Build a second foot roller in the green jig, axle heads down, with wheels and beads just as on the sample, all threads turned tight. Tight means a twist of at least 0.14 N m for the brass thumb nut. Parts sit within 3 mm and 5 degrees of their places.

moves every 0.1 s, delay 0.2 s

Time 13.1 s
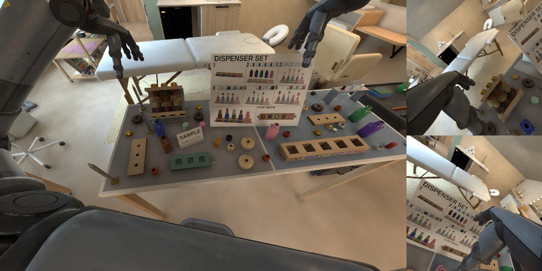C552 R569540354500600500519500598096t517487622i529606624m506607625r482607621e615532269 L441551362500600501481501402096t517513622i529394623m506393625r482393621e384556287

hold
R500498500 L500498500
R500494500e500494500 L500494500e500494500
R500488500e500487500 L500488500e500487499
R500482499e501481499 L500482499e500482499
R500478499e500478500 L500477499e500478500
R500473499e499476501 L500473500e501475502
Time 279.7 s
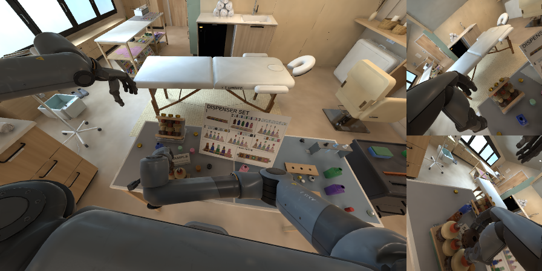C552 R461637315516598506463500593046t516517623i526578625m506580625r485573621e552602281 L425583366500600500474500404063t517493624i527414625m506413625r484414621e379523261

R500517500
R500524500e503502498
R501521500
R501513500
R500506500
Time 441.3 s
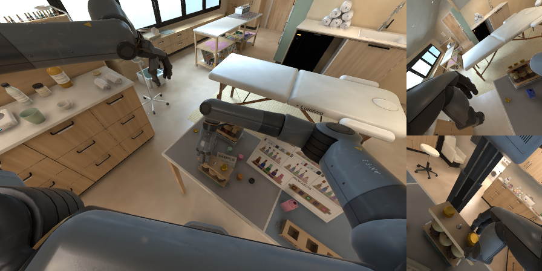C552 R506638327500600500459500409033t517522624i526571625m506572625r487540566e578570297 L462569374500600500458501409041t517482623i526425624m506425624r487460567e389521286

R501500500500501500500t500506500i499493500m500495500
R500500500500502500500t501505498i500496498m500497498
Rt502520493i499490496m500492496r500500498
R500500500500501500500t504532487i499484493m500486493r500500497
R500499500500501500500t504535486i499482494m500484493
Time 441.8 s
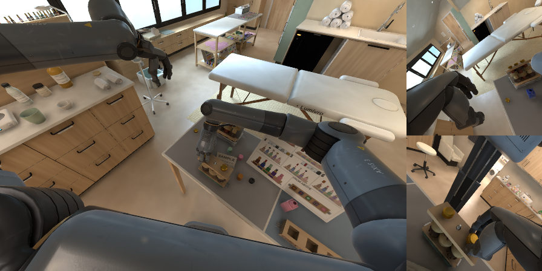C552 R506638327500600500456500410020t517528623i525564625m506565624r487540565e579569297 L462570374500600500458501409041t517482623i526425624m506425624r487460567e388521286

R500499499500504500500t504534485i498481493m500483492r500500497
R500499499500518500500t505535485i498480493m500482492r500500497
R500499499500532500500t505532487i498482494m500484493
R500499499500539500500t505525491i499486495m500487494r500500497
R500499500500538501500t506520494i499490497m500489496e531500483
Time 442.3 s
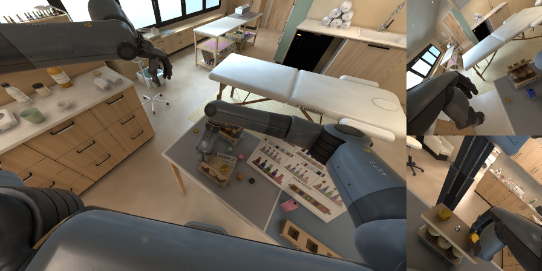C552 R506638327501600500434501425018t512529623i525562624m506565624r487540561e585570294 L462570374501600500458501409041t517482623i526425624m506425624r487460567e389521286

R500499500500524501500t505507499i500498500m500495499r500500501
R499499500500509500500t501500500i500504501m500499500
R499500501500503500500t502499500i500505501
Rt501499499i500505500m500500499
R500500501500501500500t500499500i500504500m500501499
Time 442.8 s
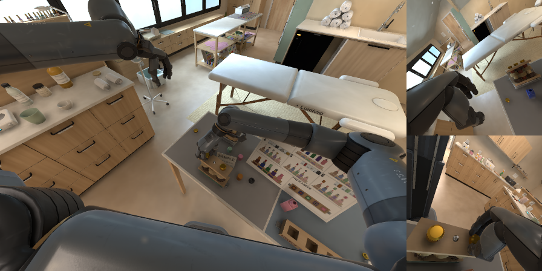C552 R506638327500600500411500454022t513526623i525562624m506568625r487540561e594570289 L462569374500600500458501409041t517482623i526425624m506425624r487460567e388521286

Rt501496500i501507500m500504499
R500500500500496500500t502491500i501511500m500509499r500500503
R500500499500489500500t503493500i501511500m500507500r500500504
R500500500500477500500i501506500m500503500r500500504
R500500501500466500500m500500501
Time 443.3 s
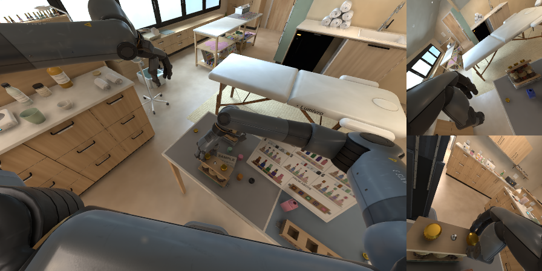C552 R506638327500600500415500448039t515519623i526574624m506575624r487540564e592570290 L462569374500600500458501409041t517482623i526425624m506425624r487460567e388521286

R499500501500461500500i500499500e467495518
R499500500500463500500r500500501
R500499499500477499500t500501501
R501499499500492499500
hold
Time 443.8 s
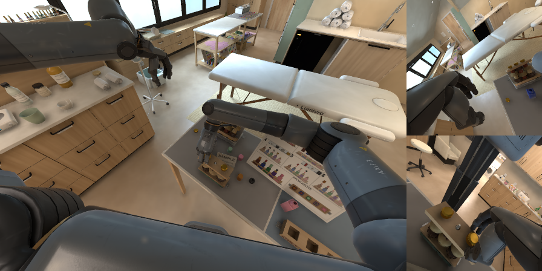C552 R506638327500600500459500409041t516518623i526575624m506575625r487540567e579569297 L462569374500600500458501409041t517482623i526425624m506425624r487460567e389521286

hold
hold
hold
hold
R500489499
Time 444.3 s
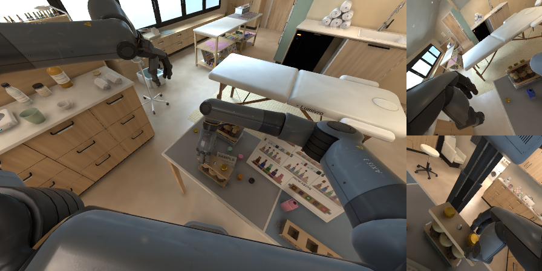C552 R506638327500600500459500409040t516519624i526575624m506575625r487540567e578569297 L462569374500600500458501409041t517482623i526425624m506425624r487460567e388521286

R501477499500501500500 L501501500t500502500i500498500m500498500
R508470500500505500500 L503506501
R514470500500511500500 L504514503
R520473501500515500500e529486490 L508526507500499500500
R524477501499517500500e531486487 L512537510500498500500
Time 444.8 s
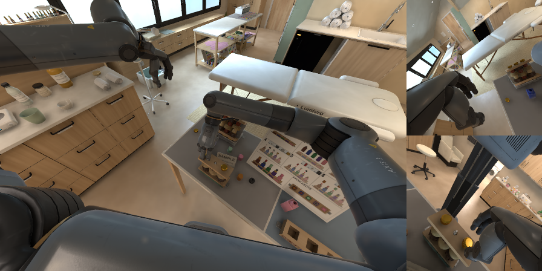C552 R509626327501600501452501412040t516519624i526575624m506575625r487540567e585564296 L463572375500600500458500409044t517483623i526423624m506423624r487460567e389522287

R526477502499518501500e532487484 L513545512500498500500
R526478501499518501500 L514548512500498500500
R525477501500519500500 L513549512501498500500
R525478501500519500500 L513548512501498500500
R525478501499518500500 L513548511501498499500e515518522
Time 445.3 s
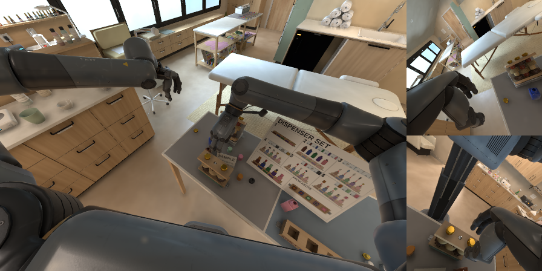C552 R524612328500600501423500437040t516519624i526575624m506575625r487540567e602557286 L470599382500600500462500408044t517484623i526423624m506423624r487460567e394528298

R525477501499518500500 L514548512501498499500
R525477501500518500500 L514549513501498500500
R525478501500518500500 L513549513501498500500
R525478501500518500500 L513548512500498500500
R524478500500518500500e516483475 L513547512500498500500
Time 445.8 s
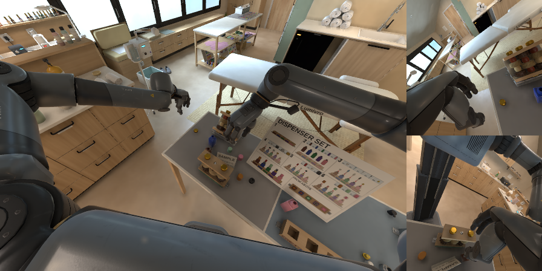C552 R537600328500600500407500464040t516519624i526575624m506575625r487540567e614550273 L477623388500600500465500406044t517484623i526423624m506423624r487460567e404541310

R525479500499519500500e514481474 L513548512501498499500
R525481501500519500500 L513548512501498499500
R525483501500518500500 L513549513501498500500e527535509
R525484501499518500500 L512546512501498500500e529533507
R525485501500518500500 L508539508501498500500e522530502
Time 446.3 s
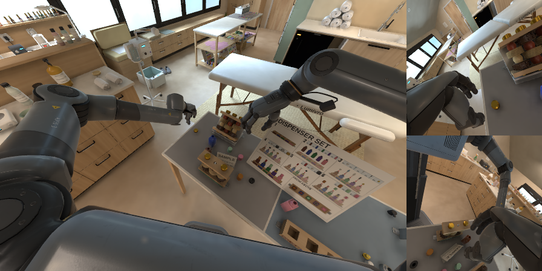C552 R551589329500600500400500499040t516519624i526575624m506575625r487540567e622540258 L485650395501600499468500405044t517484623i526423624m506423624r487460567e418559317

R525487501500518500500 L504529504e514524499
R524489500500518500500 L501515501e506513498
R524489501500518500500 L500504500e501504499
R525491501500518500500
R525494501500518500500
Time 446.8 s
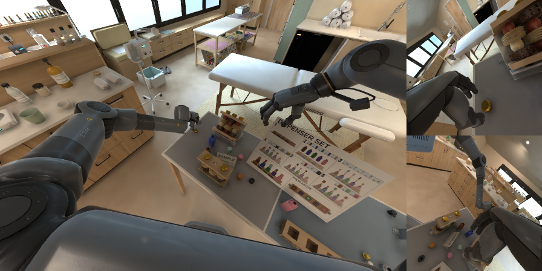C552 R565582329500600500406500534040t516519624i526575624m506575625r487540567e625533243 L487663397501600500470500405044t517484623i526423624m506423624r487460567e425569318

R525495501500518500500
R525496501500519500500
R525498501500519500500
R525500500500518500500
R525501501500518499500
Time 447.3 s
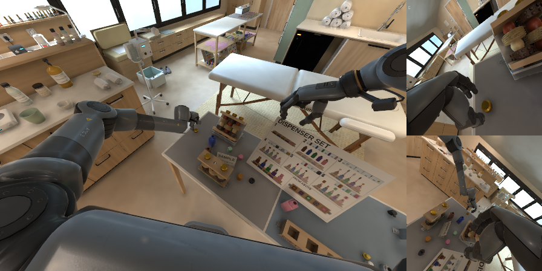C552 R580580329500600500426500567040t516519624i526575624m506575625r487540567e624528231 L487663397501600500470500405044t517484623i526423624m506423624r487460567e425569318

R525501501500518499500
R525502501500518500500
R525502501500518500500
R525502501500518500500
R524502500500518500500
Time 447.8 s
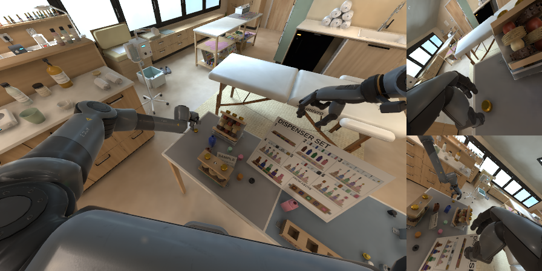C552 R593580330500600500450500587040t516519624i526575624m506575625r487540567e623524223 L487663397501600500470500405044t517484623i526423624m506423624r487460567e425569318

R524502500500519499500
R525502501501519499500
R525503501500518500500
R525502501500518500500
R524502501500517499500
